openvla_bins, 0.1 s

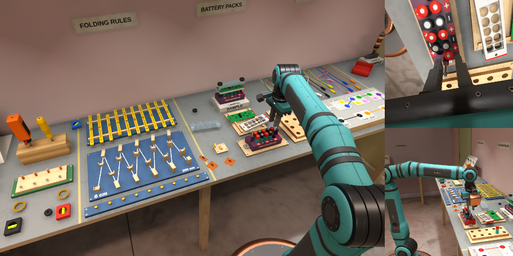R 350 -28 1059, 2 74 68, -33 -63 70, 23. Camera 809, -2 -74 -67

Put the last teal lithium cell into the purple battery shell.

134 119 130 128 128 128 67
